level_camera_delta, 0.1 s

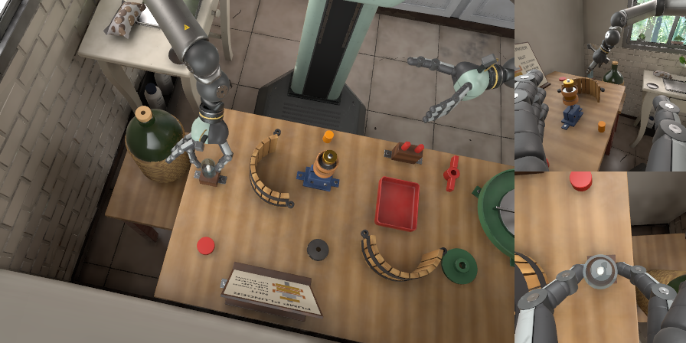R -97 993 383, -10 85 -51, -98 0 18, 35, tips 0 -27 145, 23 100 131, 0 25 146, -23 100 131. L 423 808 516, -99 7 -15, -15 3 99, 126, tips 0 76 145, 23 -74 147, 0 -74 147, -23 -74 147. Camera 1089, 3 94 34, 100 -3 0

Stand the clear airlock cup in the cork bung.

R500478501500500500484t500518494i500494505m500471488r500494505 L500500500500500500500
